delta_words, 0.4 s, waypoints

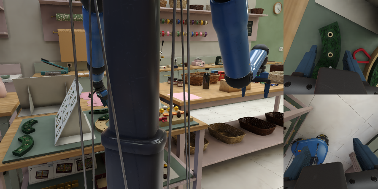R 590 255 1003, 0 100 0, 94 0 -33, 94. L -251 407 1340, 27 94 21, 61 0 -79, 58. Base. Camera 466, 0 24 97, 100 1 0

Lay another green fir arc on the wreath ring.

R right 0 L right 2 down 24 near 1 tipaway 0 B500500500
